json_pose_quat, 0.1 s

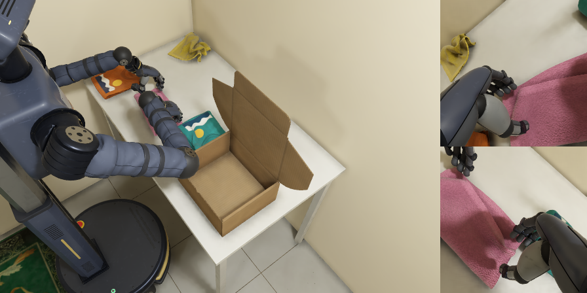R 438 86 826, -16 11 -98, 97 18 -14, 50, tips 15 14 124, 21 79 125, 4 79 125, -12 80 122, -27 82 109. L 479 267 825, -13 -9 -99, -99 0 13, 60, tips 15 -9 125, 21 -84 125, 4 -84 125, -12 -85 122, -28 -87 109. Base. Camera 79 -804 1933, 34 48 -81, 81 -58 0
{"right": {"position": [0.438, 0.086, 0.826], "rotation": [0.097, -0.642, -0.761, 0.008], "gripper": 0.050, "thumb": [0.015, 0.014, 0.124], "index": [0.021, 0.079, 0.125], "middle": [0.004, 0.079, 0.125], "ring": [-0.012, 0.080, 0.122], "little": [-0.027, 0.082, 0.109]}, "left": {"position": [0.479, 0.267, 0.825], "rotation": [0.079, 0.707, -0.702, -0.015], "gripper": 0.060, "thumb": [0.015, -0.009, 0.125], "index": [0.021, -0.084, 0.125], "middle": [0.004, -0.084, 0.125], "ring": [-0.012, -0.085, 0.122], "little": [-0.028, -0.087, 0.109]}, "base": [0.000, 0.000, 0.000]}

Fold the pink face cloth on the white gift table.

{"right": {"position": [0.438, 0.086, 0.828], "gripper": 0.051, "thumb": [0.015, 0.013, 0.125], "middle": [0.004, 0.080, 0.125], "ring": [-0.013, 0.080, 0.122]}, "left": {"position": [0.479, 0.267, 0.828], "thumb": [0.015, -0.008, 0.124]}}
